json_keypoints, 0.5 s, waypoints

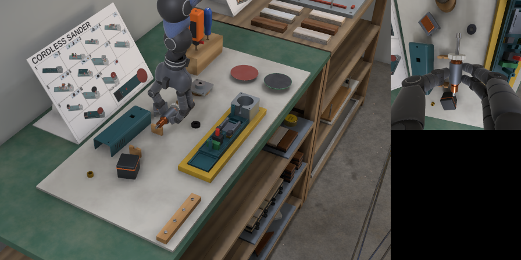R 778 -141 125, 13 -4 -99, -94 32 -14, 24, tips 0 -24 176, 15 23 178, -15 22 178. Base. Camera 438 1167 1158, 15 -76 -63, -98 -19 0
{"arm": {"points": [762.1, -136.2, 244.0, 798.6, -148.3, 128.2, 757.6, -134.3, 122.1], "thumb": [0.0, -23.8, 175.7], "index": [15.2, 22.6, 178.1], "middle": [-15.2, 22.2, 177.9]}, "base": [0.0, 0.0, 0.000]}

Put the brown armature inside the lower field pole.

{"arm": {"points": [624.9, -199.9, 241.5, 640.1, -206.4, 121.7, 612.5, -197.1, 121.2], "thumb": [0.0, 2.3, 163.7], "index": [15.2, -0.3, 169.1], "middle": [-15.2, 1.0, 169.8]}, "base": [-0.1, 0.0, 0.000]}
